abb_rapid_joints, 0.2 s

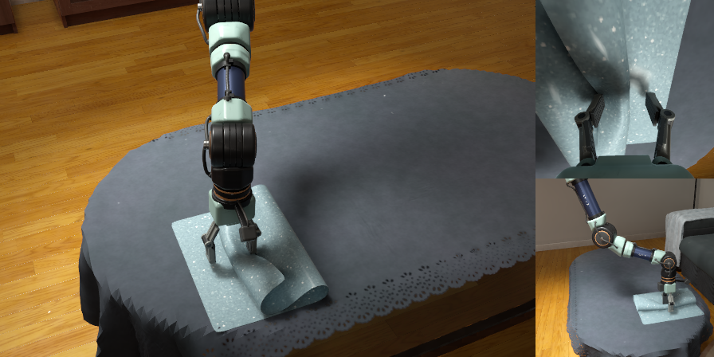R joints 20 12 62 -4 -73 -18, 366 -149 25, 0 -7 -100, -3 -100 7, 66. Torso joints 131. Base. Camera 1144 -391 819, -73 30 -61, 39 92 -2
MoveAbsJ [20.1,11.9,62.1,-3.8,-72.9,-17.5], vmax, fine, tool0;
g_MoveTo 66.0;
Set_torso [131.4];
Set_base [0.0,0.0,0.0];

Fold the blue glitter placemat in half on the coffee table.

MoveAbsJ [22.3,13.0,60.3,-3.8,-72.2,-19.7], vmax, fine, tool0;
Set_base [-0.1,0.0,0.0];
